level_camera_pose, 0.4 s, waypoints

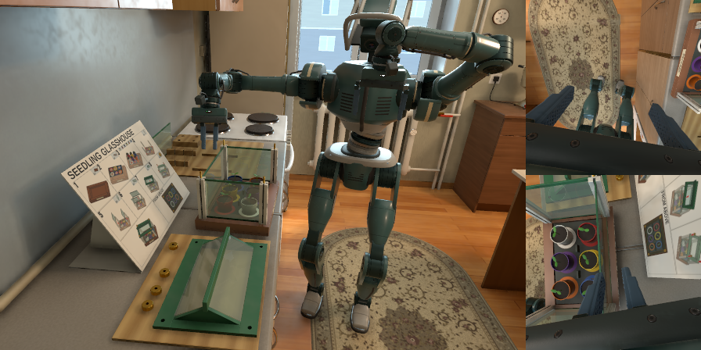R -166 399 1067, 0 91 -42, -100 0 0, 26. L 328 252 964, 0 100 0, -94 0 34, 110. Base. Camera 596, 1 42 91, 100 -2 0
R458600517500591458400500500026 L582563491500600500406500534110 B500500500

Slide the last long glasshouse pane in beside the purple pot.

R433602545499590457400500503026
